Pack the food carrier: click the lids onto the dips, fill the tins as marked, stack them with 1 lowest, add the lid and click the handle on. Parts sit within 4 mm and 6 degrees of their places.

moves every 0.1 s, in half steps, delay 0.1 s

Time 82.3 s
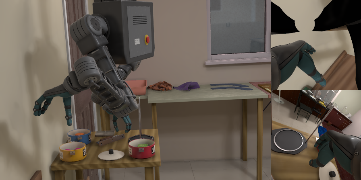C510 R473641728506600498590494457049t515515624i521578625m504579626r488579621e493554801 L428573555477597511587526459096t515512623i521394624m504394625r488393622e483577608

R434522584504516505500
R434520584502516506500
R439522579502516506500
R445522571501516504500
R461528548501512504500
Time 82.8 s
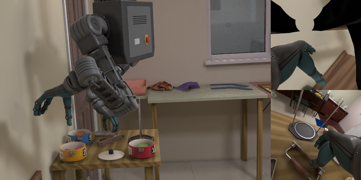C510 R457647750501600500583499444049t515515624i521578625m504579626r488579621e492550804 L428573555477597511587526459096t515512623i521394624m504394625r488393622e483577609

R482530524501508504500
R498520507
R500508500
hold
hold
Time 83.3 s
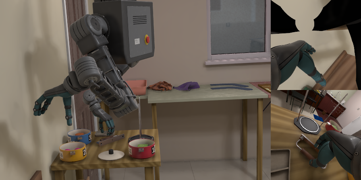C510 R453652755500600500580500440049t515515624i521578625m504579626r488579621e491551803 L428573555477597511587526459096t515512623i521394624m504394625r488393622e483577609

Rt500506500i500494500m500494499r500494500
Rt500504500i500498500m500498499
Rt501516498i500492499m500495499r500494500
Rt500504500i500496500m500496500r500495500
Rt500503501r500495500
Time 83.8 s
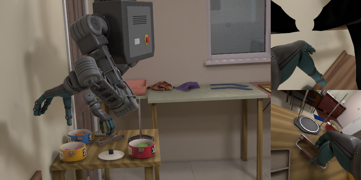C510 R453652755500600500580501440031t516526623i521571625m504573625r488572621e491551803 L428573555477597511587526459096t515512623i521394624m504394625r488393622e483577609

Rt499500501i500498501m500496501
Ri500499500m500499500
Rt501518495i500490498m500495499
R500502500t500501500i500499500m500499500
R498512501t501508498i500495499m500497499
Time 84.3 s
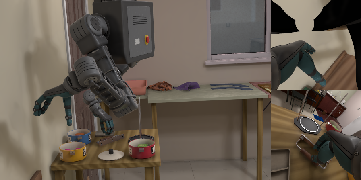C510 R453652755500600500580501440017t516535622i521565624m504568625r488568621e491551803 L428573555477597511587526459096t515512623i521394624m504394625r488393622e483577609

R496524501502500499500t499491502i500503501m500500501
R496532501
R498532501
R500528500501500502500
R500524500
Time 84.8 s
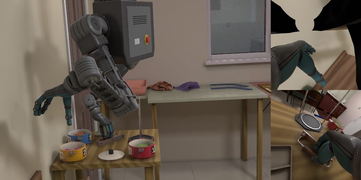C510 R452659755499600501580501440026t514526624i521567625m504568626r488568621e489555800 L428573555477597511587526459096t515512623i521394624m504394625r488393622e483577609

R500516500
hold
hold
Rm500501500
hold
hold
R500502500
Rt501500500
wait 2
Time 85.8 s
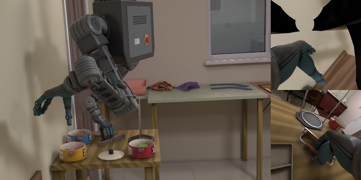C510 R452661755499600501580501440027t515526624i521568625m504568625r488568621e489556799 L428573555477597511587526459096t515512623i521394624m504394625r488393622e483577609

Rt500505500i500496500m500495500r500496500
hold
Rt500505500i500495500m500495500r500496500
R499502502t500504500i500495500m500495500r500496500
Rt500504500i500494500m500495500r500496500
Rt500504500i500494500m500495500r500496500
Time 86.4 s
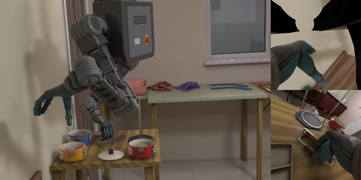C510 R452661755500600501580501440016t515532625i521564626m504561626r488562621e489556799 L428573555477597511587526459096t515512623i521394624m504394625r488393622e483577609

Rt500503499i500497499m500499499r500494500
Rt501509497i500495498m500498498
Rt501514495i500493497m500497498
Rt501515495i499491497m500496498
R500500500r500498499
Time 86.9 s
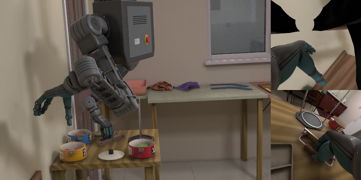C510 R452661755499600501580501440013t516533624i521563625m504560625r488557622e489556799 L428573555477597511587526459096t515512623i521394624m504394625r488393622e483577609

R500494500
R500488500505500505500
R502484499514500513500m501496499
R503482497522500519500
R505480496527500524500
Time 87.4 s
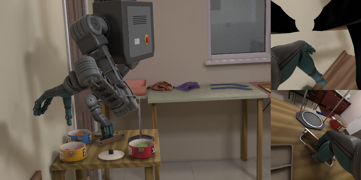C510 R452659755492599510580513441013t516533624i520563625m504560625r488557621e491553801 L428573555477597511587526459096t515512623i521394624m504394625r488393622e483577609

R505478495528500528500
R505478495528500528500e516486514
R505480495528500528500
R503480495528500528500
R505480496530500527500
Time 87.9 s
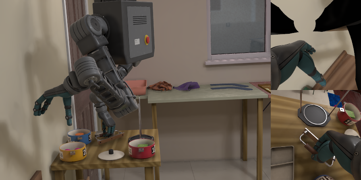C510 R452653755468588535572547449013t516533624i520563625m504560626r488557621e496551804 L428573555477597511587526459096t515512623i521394624m504394625r488393622e483577608

R503480497530500527500
R501480496528500528500t499513496m500495498
R501480496528500528500
R503482497530500527500
R503482497530500527500
